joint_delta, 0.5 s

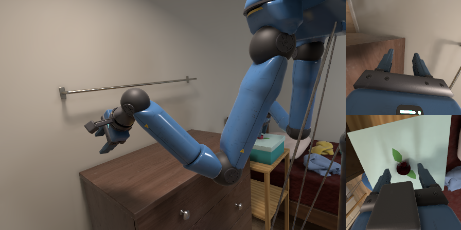R joints 46 2 114 10 -107 -43, 375 -471 151, 23 -1 -97, 0 -100 1, 75. L joints 52 19 122 35 -94 -130, 494 542 382, 81 12 -58, 59 -15 79, 53. Torso joints 717. Base. Camera -112 800 558, 70 -69 -18, -71 -70 -10

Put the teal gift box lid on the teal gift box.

R528480589532471493507 L500500501500499501529
